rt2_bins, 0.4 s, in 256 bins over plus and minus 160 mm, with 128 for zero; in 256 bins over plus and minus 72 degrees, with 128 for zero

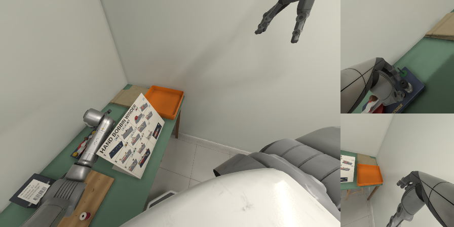R 384 -584 615, 0 0 -100, 100 0 0, 104, tips 9 -10 133, 25 112 135, 7 113 135, -11 113 131. L 733 202 73, 0 0 -100, -82 -58 0, 29, tips 15 -28 134, 25 -73 136, 7 -73 135, -10 -43 71. Base. Camera 124 -38 735, 59 -29 -76, -45 -90 0

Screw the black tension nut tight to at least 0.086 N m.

0 128 128 128 128 128 128 0 128 128 128 128 128 128 128 128 128 128 128 128 130 112 128 128 128 128 185 128 128 128 128 129 128 128 128 128 128 128 128 128 128 128
